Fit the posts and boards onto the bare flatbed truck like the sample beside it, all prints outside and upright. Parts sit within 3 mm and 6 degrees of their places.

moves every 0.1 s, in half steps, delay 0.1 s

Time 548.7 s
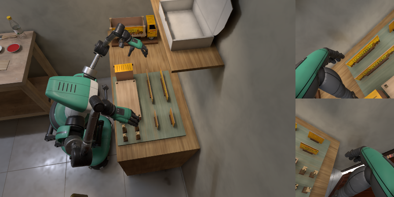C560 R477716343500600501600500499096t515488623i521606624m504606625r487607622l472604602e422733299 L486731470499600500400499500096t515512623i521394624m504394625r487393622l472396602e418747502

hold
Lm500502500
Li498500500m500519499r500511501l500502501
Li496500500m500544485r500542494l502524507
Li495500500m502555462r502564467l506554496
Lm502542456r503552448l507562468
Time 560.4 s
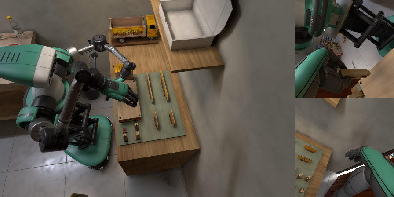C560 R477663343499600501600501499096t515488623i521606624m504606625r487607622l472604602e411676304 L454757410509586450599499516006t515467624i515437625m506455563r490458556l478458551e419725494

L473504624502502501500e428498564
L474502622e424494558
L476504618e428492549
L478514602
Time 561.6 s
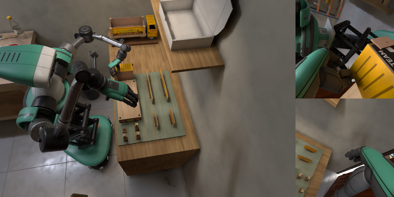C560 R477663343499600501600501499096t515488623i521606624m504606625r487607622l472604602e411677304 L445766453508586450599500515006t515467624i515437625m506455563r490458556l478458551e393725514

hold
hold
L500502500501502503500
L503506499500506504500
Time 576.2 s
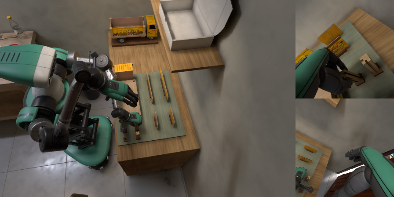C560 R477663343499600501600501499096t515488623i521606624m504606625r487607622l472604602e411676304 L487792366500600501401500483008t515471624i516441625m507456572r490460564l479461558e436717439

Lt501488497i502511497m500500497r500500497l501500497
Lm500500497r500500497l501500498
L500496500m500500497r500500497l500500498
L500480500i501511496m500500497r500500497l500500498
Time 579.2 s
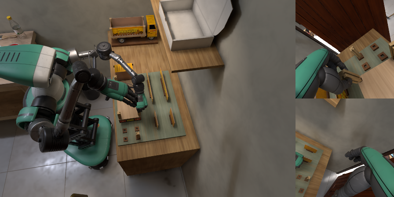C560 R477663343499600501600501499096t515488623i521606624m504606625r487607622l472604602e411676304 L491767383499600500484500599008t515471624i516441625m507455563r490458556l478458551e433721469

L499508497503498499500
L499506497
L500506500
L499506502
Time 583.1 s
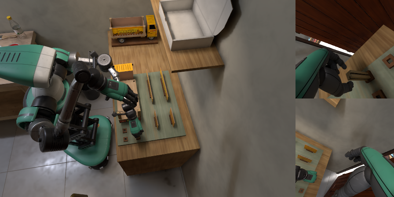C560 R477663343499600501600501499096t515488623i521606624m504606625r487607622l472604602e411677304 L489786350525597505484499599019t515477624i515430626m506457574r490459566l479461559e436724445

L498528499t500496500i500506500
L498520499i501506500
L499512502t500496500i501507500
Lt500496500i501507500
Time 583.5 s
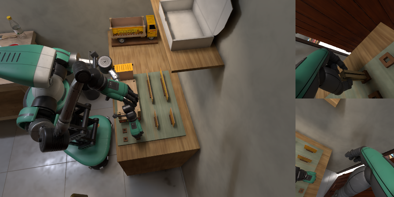C560 R477663343499600501600501499096t515488623i521606624m504606625r487607622l472604602e411677304 L489791349525597505484499599011t515472624i515437626m506457574r490459566l479461559e436727444

Lt500499500i500503499
L500500500t500496499i500505498
Lt500491498i501509497m500500497r500500498l500499498
Lt501488496i502511496r500500497l501500497
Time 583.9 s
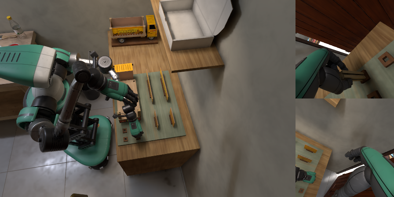C560 R477663343499600501600501499096t515488623i521606624m504606625r487607622l472604602e411677304 L489792350525597505484499599009t515472625i516440626m506457574r490459566l479461559e436727444

Lm500500497l501500497
Lt501487497i502512496m500500497r500500497l501499497
Lt501488497m500500497r500500497l501500497
Lm500500497l500500498
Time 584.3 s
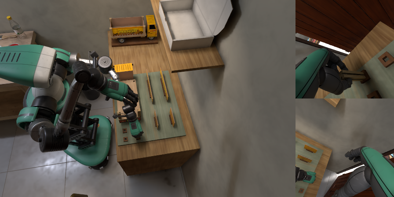C560 R477663343499600501600501499096t515488623i521606624m504606625r487607622l472604602e411677304 L489792349525597505484499599007t515471624i516441625m506456570r490460562l479460555e436727444

L500496500m500500497r500500497l500500498
L500478500
L500454500500498500500m500500497r500499497l500499498
L500424500500490500500e501452507
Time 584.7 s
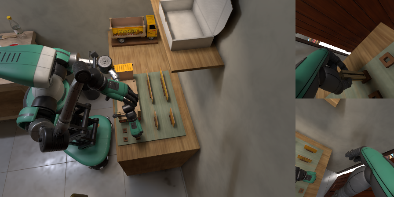C560 R477663343499600501600501499096t515488623i521606624m504606625r487607622l472604602e411677304 L489789349525597505484499599007t515471624i516441626m506456567r490460559l479460553e436727444

L498400499500482500500m500500497e500434504
L499382497500476500500r499499499l500499499e497428501
L500376500500470500500e493424497
L499374506500466500500m500499499l500499499e488422497
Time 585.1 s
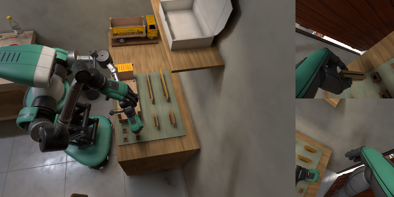C560 R477663343499600501600501499096t515488623i521606624m504606625r487607622l472604602e411677304 L489768350524597508470499595007t515471624i516441626m506456564r490458557l478459552e436715445

L498378519500464500500m500499499r500499499e487426505
L494400552500464500500e483434534
L492426586500462500500e480442564
L490458610501460503500e477456580
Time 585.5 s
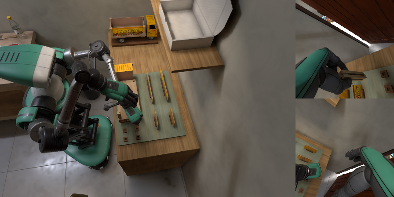C560 R477663342499600501600501499096t515488623i521606624m504606625r487607622l472604602e411676304 L488745357522596514446500584008t515471624i516441626m506455563r490458556l478459551e433699448

L490478620499458502500e474466587
L488502624502458501500e472480586
L488510624502456501500e470486583
L488516624502456501500e468492577
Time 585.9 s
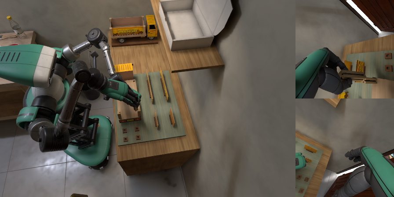C560 R477663343499600501600501499096t515488623i521606624m504606625r487607622l472604602e411676304 L486742382517597520423500564008t515471624i516441626m506455563r490458556l478459551e428692466

L490516625502456501500e464496576
L489520627501458503500e462500571
L489518627501458503500
L489516627502458501500
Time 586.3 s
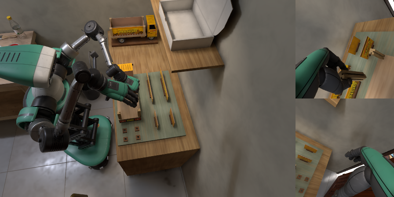C560 R477663343499600501600501499096t515488623i521606624m504606625r487607622l472604602e411677304 L483745409510597523407501537008t515471624i516441626m506455563r490458556l478459551e420691482

L489518627504460502500
L489518627504462502500e453516560
L490520625501464503500e450518559
L490530620501466503500e451526555
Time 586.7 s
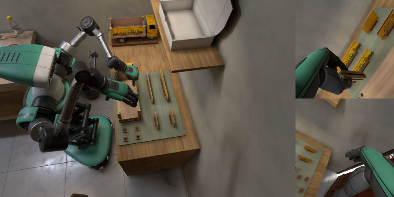C560 R477663343499600501600501499096t515488623i521606624m504606625r487607622l472604602e411677304 L481748435503597526400501509008t515471624i516441626m506455563r490458556l478459551e411694496

L490544611502468501500e456532548
L491560584502474501500
L494566552502482501500
L497558525502488501500
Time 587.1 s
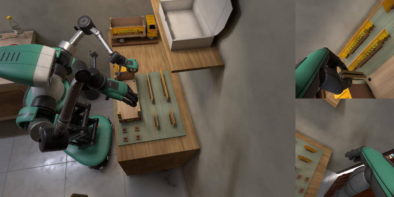C560 R477663343499600501600501499096t515488623i521606624m504606625r487607622l472604602e411676304 L479758455497597525401500488008t515471624i516441626m506455563r490458556l478459551e402700506

L500542509500492500500
L499526502
L498516499
L498510499
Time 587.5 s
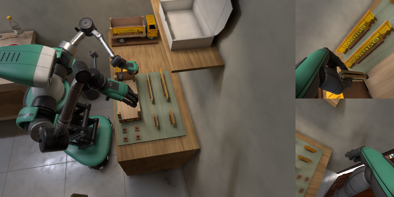C560 R477663343499600501600501499096t515488623i521606624m504606625r487607622l472604602e411676304 L479766458496597526401500483008t515471624i516441626m506455563r490458556l478459551e402704507

L500508500
hold
hold
hold
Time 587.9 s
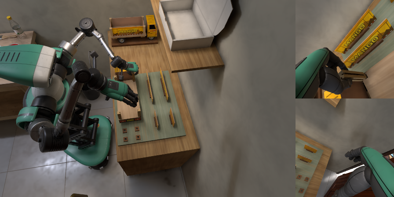C560 R477663343499600501600501499096t515488623i521606624m504606625r487607622l472604602e411676304 L479768458496597526401500484008t515471624i516441626m506455563r490458556l478459551e403705507

hold
L498498499
L498496499t502488497
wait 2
L500500500
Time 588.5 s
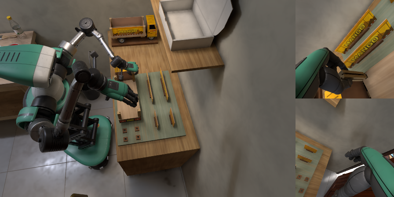C560 R477663343499600501600501499096t515488623i521606624m504606625r487607622l472604602e411676304 L479767458496597526401500484008t516471624i516441626m506455563r490458556l478459551e403704507

hold
hold
L502504501502502501500
L504508502503502503500
L504510502
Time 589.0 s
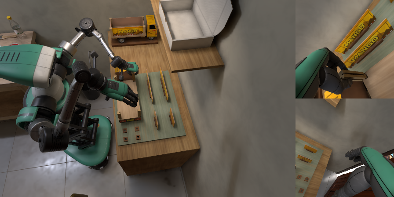C560 R477663343499600501600501499096t515488623i521606624m504606625r487607622l472604602e411676304 L479768458495596526401499484008t516471624i516441626m506455563r490458556l478459551e403704507

L502506501
L500506500
L498506499
L498510499
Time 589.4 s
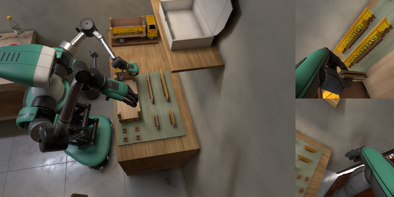C560 R477663343499600501600501499096t515488623i521606624m504606625r487607622l472604602e411676304 L479770458494596527401499484008t516471624i516441626m506455563r490458556l478459551e404705506

L500510500
L500512500
L500510500e501494498
L500510500500502500500e501496498
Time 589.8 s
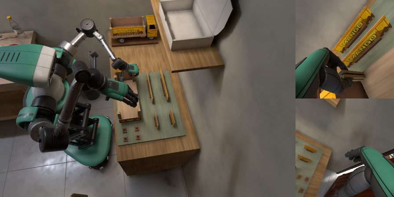C560 R477663343499600501600501499096t515488623i521606624m504606625r487607622l472604602e411676304 L479772458494596527401498484008t516471624i516441626m506455563r490458556l478459551e404706506

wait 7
L500502500
hold
hold
L500500500
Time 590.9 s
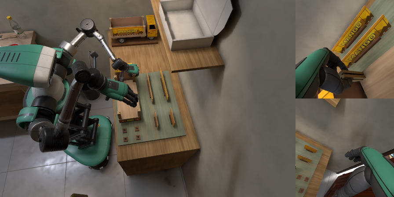C560 R477663343499600501600501499096t515488623i521606624m504606625r487607622l472604602e411677304 L479773458495596527401499485008t516471624i516441626m506455563r490458556l478459551e404705506

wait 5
L499498502t501493498i501506498
Lt500499500i500501500
L500496500t500501500i500499500
Lt500502500i500499500
L500496500t500502500i500498500
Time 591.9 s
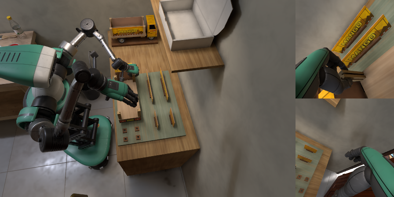C560 R477663343499600501600501499096t515488623i521606624m504606625r487607622l472604602e411677304 L479773458494596527401498485010t516472624i516439626m506455563r490458556l478459551e404705506

L500496500t500502500i500498500
L500494500t500507500i499490500m500500502r500502502l500501502
L500490500t500506500m500500504r500502506l501502505
L500476500t499503500m500501504r500500505l500501504
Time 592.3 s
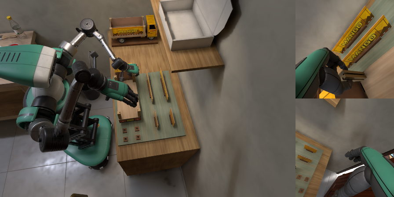C560 R477663343499600501600501499096t515488623i521606624m504606625r487607622l472604602e411677304 L480772458495596527401498485015t515475624i516436626m506455563r490458556l478459551e404705506

L505462498500498500500m500502508r500500503
L533460495505496498500t500499500m500501507r500500502l500500502
L565470492508496497500m500500506r500500502
L593498487511494494500m500500502r500500502e565484437
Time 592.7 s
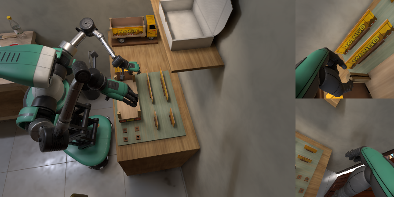C560 R477663343499600501600501499096t515488623i521606624m504606625r487607622l472604602e411677304 L482765458495596528401499484021t515478624i515428626m506457571r490459562l478460555e405703505

L605530486514492493500m500500501r500500502l500500502
L596558486516492494500r500500502
L578576487514492493500r500500502
L550580492511494494500l501500501
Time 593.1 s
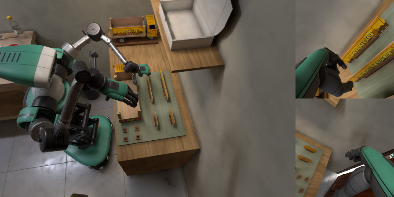C560 R477663343499600501600501499096t515488623i521606624m504606625r487607622l472604602e411677304 L502769455496593537402504479020t515478624i515428626m506457574r490459564l478460558e420703490

L526576496509496495500r500501501e531534459
L509560500e517524477
L503542499502500496500l500501501e510518487
L500522500
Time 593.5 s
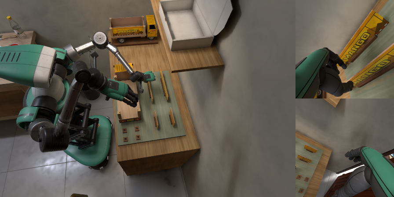C560 R477663343499600501600501499096t515488623i521606624m504606625r487607622l472604602e411676304 L510784454497591542403508476020t515478624i515428626m506457574r490460566l479460559e427710481

L499508502501500498500
hold
hold
L500506500t500497500i500505500
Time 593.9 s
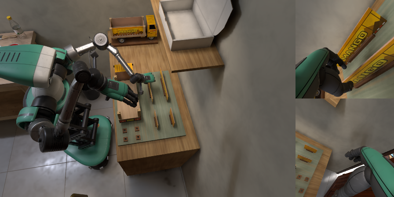C560 R477663343499600501600501499096t515488623i521606624m504606625r487607622l472604602e411676304 L510787454498590543403509476020t515478624i515428626m506457574r490460566l478461560e428711480

L501516498t500495500i500507500
L501526498i500507499
L500530500t500496500i501507499
L500524500t500496500i501506500
